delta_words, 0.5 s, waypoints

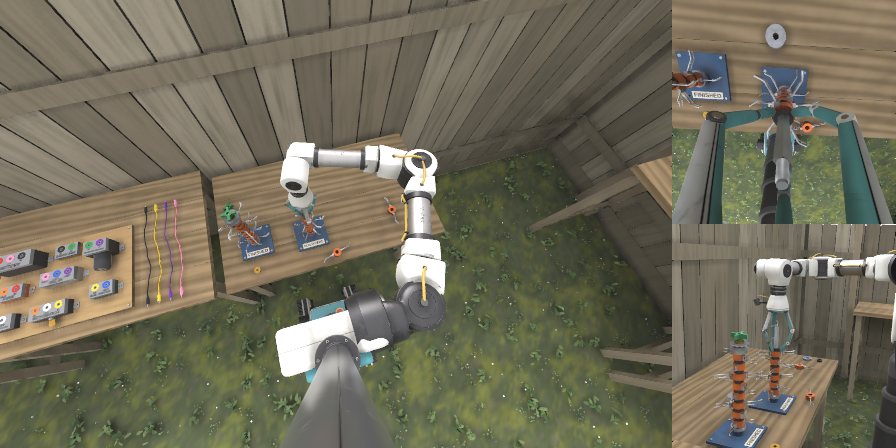R -122 931 397, 0 100 0, 98 0 -19, 28, tips 0 -21 199, 17 10 199, -17 10 199. Base. Camera 1163, 0 93 36, 100 0 0

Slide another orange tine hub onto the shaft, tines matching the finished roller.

R right 0 open 15t500494501i506504500m493504501 B500500500
